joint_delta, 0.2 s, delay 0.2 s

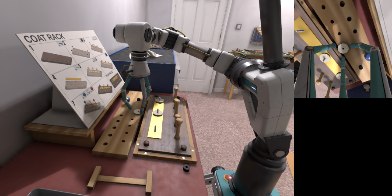R joints 131 21 -94 88 -72 93 -52, 590 33 44, 0 1 -100, 49 -87 0, 55, tips 0 -34 199, 29 17 199, -29 17 200. Torso joints 102. Base. Camera 485 605 362, 11 -90 -42, -99 -13 3

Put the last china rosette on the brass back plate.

R489502495508489489503499t500501500i500500500m500500500
